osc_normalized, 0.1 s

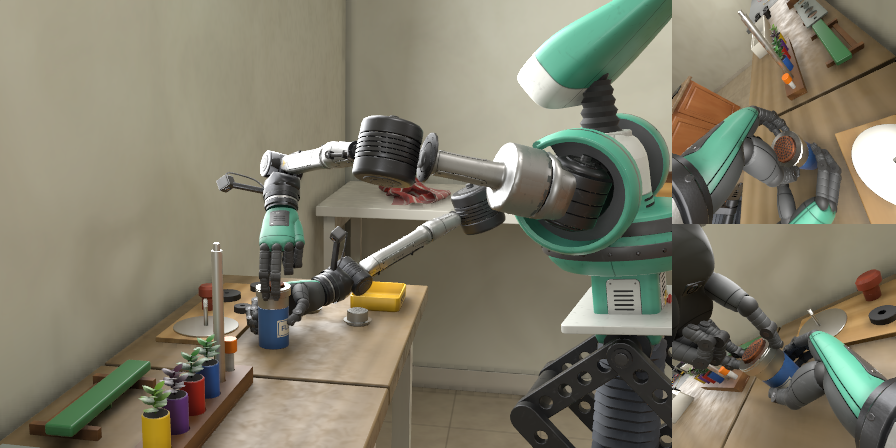R 537 297 907, -24 94 -25, 97 25 0, 47, tips 15 15 124, 21 76 126, 4 77 125, -12 77 122, -27 73 109. L 536 301 966, 1 -1 -100, 47 -88 1, 55, tips 14 -11 124, 24 -80 125, 7 -81 125, -10 -43 56, -22 -41 51. Base. Camera -210 1548 1364, 44 -88 -19, -89 -45 0

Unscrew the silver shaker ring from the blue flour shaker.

[0.000, 0.000, 0.000, 0.000, 0.000, 0.000, 0.33, 0.000, 0.000, 0.000, 0.000, 0.000, 0.000, 0.000, 0.000, 0.000, 0.000, 0.000, 0.000, 0.000, 0.000, 0.000, 0.000, 0.003, 0.011, -0.002, -0.008, 0.022, 0.17, 0.000, 0.000, 0.000, 0.000, 0.000, 0.000, 0.000, 0.000, 0.000, 0.000, 0.000, 0.000, 0.000, 0.000, 0.000, 0.000, 0.000, 0.000]
